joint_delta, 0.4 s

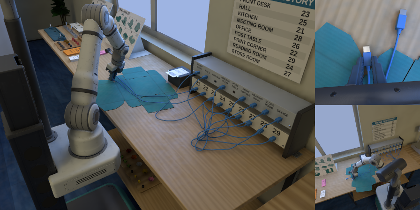R joints -47 32 104 34 40 -92, 385 463 19, -16 36 -92, 92 39 -1, 15. Torso joints 353. Base. Camera -147 -878 745, 45 71 -55, 84 -54 0

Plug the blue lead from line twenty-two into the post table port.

R507484504492511509485 B500500500
